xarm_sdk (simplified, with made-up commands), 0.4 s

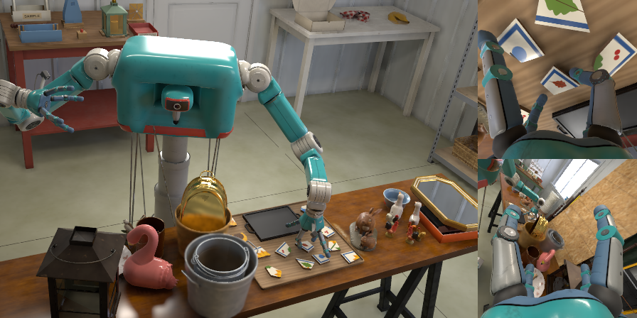R 352 -310 439, 20 98 -7, 98 -20 -5, 126, tips 0 -73 123, 72 0 123, 0 72 123, -72 0 123. L 413 478 29, -1 -1 -100, 63 -78 0, 53, tips 0 33 123, 95 0 110, 0 -33 123, -95 0 110. Base. Camera 1856 42 1215, -85 10 -51, 5 99 11
right.set_servo_cartesian([351.9, -310.3, 438.6, -145.3, -85.1, 43.6])
right.set_gripper_position(850)
right.move_thumb(0.0, -72.6, 123.2)
right.move_index(72.4, 0.0, 123.3)
right.move_middle(0.0, 72.4, 123.3)
right.move_ring(-72.4, 0.0, 123.3)
left.set_servo_cartesian([413.2, 478.3, 29.1, 179.7, 0.7, 38.7])
left.set_gripper_position(357)
left.move_thumb(0.0, 33.0, 123.4)
left.move_index(94.6, 0.0, 110.0)
left.move_middle(0.0, -33.3, 123.2)
left.move_ring(-94.6, 0.0, 110.0)
base.move(0.0, 0.0, 0.0)

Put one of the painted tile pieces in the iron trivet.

right.set_servo_cartesian([351.7, -310.3, 438.7, -145.6, -85.1, 43.9])
left.set_servo_cartesian([412.8, 478.3, 20.0, 180.3, 0.8, 38.8])
left.set_gripper_position(241)
left.move_thumb(0.0, 22.7, 123.4)
left.move_index(96.8, 0.0, 108.7)
left.move_middle(0.0, -24.9, 123.2)
left.move_ring(-96.8, 0.0, 108.7)
